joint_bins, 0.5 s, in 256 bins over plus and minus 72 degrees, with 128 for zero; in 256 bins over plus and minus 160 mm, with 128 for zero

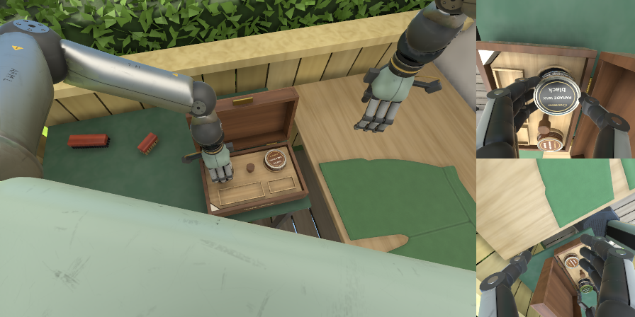R joints 109 38 -118 96 -72 13 -34, 556 -243 301, -1 0 -100, -100 -1 1, 78, tips 0 -49 145, 23 47 147, 0 47 147, -23 47 147. L joints 77 35 -112 111 -60 -21 6, 405 133 99, 3 -7 -100, 91 41 0, 67, tips 0 45 145, 23 -32 146, 0 -39 146, -23 -33 147. Torso joints 892. Base. Head 12 64. Camera 114 13 797, 43 9 -90, 21 -98 0

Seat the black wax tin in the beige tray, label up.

128 128 128 128 128 128 128 158 128 128 128 128 128 128 128 128 128 128 128 128 125 127 127 126 131 126 126 105 128 128 128 128 128 128 128 128 128 128 128 128 128 128 128 128 128 128
